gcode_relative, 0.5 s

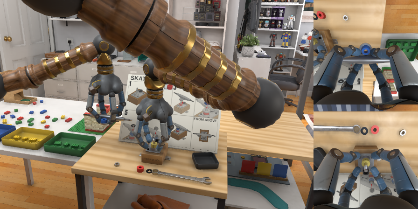R 586 -212 75, 0 0 -100, 68 73 0, 50, tips 0 -35 179, 35 0 178, 0 35 178, -35 0 178. L 612 -12 138, 0 0 -100, -73 68 0, 40, tips 0 30 179, 31 -1 178, 0 -30 179, -29 0 179. Base. Camera -274 -456 543, 91 25 -34, 27 -96 2

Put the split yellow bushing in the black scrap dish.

T1 G91 G1 X0.0 Y0.0 Z0.0 A0.0 B0.0 C0.0 S33.2
T1 M100 (thumb) 0.0 10.0 0.0
T1 M100 (index) -7.8 0.0 0.0
T1 M100 (middle) 0.0 -7.7 0.0
T1 M100 (ring) 7.8 0.0 -0.1
T2 G91 G1 X0.0 Y0.0 Z0.0 A0.0 B0.0 C0.0 S25.6
